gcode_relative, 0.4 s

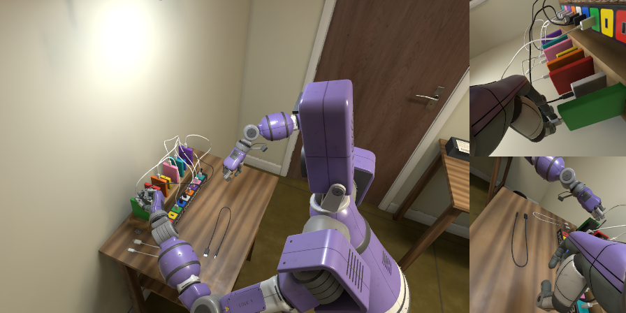R 461 -268 120, 2 3 -100, 34 94 4, 13, tips 18 27 106, 17 67 108, 6 44 74, -10 40 66. L 717 36 177, 98 -4 -17, 2 99 -15, 1, tips 13 -36 124, 24 -51 126, 6 -53 125, -10 -42 56. Base. Camera 175 589 1049, 24 -71 -66, -92 -38 8

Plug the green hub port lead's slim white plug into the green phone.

T1 G91 G1 X0.0 Y0.0 Z0.0 A0.0 B0.0 C0.0 S12.9
T2 G91 G1 X-0.4 Y-0.3 Z0.2 A0.0 B0.0 C0.0 S0.0
